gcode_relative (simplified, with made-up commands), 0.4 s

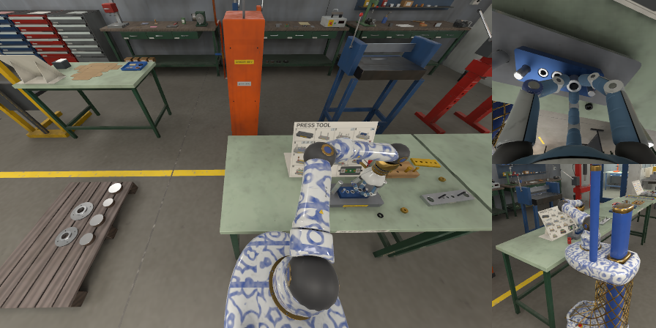R 437 -403 915, -1 0 -100, -21 -98 0, 17, tips 0 -16 146, 14 8 146, -15 9 146. Base. Head 0 50. Camera 17 151 1604, 65 0 -76, 0 -100 0

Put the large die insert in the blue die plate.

G91 G1 X0.6 Y0.3 Z-0.5 A0.0 B0.0 C0.0 S2.7
M100 (thumb) 0.0 -6.6 3.5
M100 (index) 8.8 4.9 6.2
M100 (middle) -8.8 5.4 6.0
